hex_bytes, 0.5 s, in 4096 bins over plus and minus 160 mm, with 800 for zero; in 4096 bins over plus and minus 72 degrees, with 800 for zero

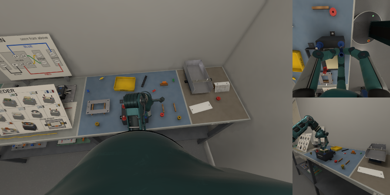R -9 691 321, 4 100 -1, -43 1 -90, 11, tips 0 -14 152, 13 7 152, -12 7 152. Base. Camera 1688, 0 86 52, 100 0 0

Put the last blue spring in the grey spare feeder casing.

8267FD8437FC8037FDFFF8008008008017F4803800800800800800800
